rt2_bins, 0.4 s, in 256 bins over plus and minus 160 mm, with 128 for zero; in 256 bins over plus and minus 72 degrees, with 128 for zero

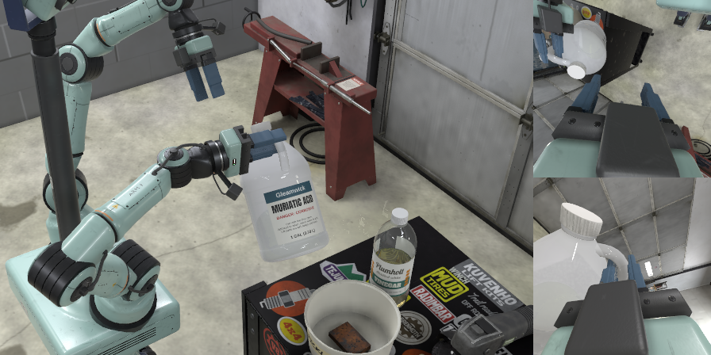R 300 -282 1330, 98 -21 -1, -4 -19 98, 22. L 281 -49 1337, 0 -52 -85, -1 85 -52, 74. Camera -400 -1193 2138, 47 63 -62, 80 -59 0

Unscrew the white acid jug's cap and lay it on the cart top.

0 124 131 128 125 128 132 254 139 89 134 116 115 105 71
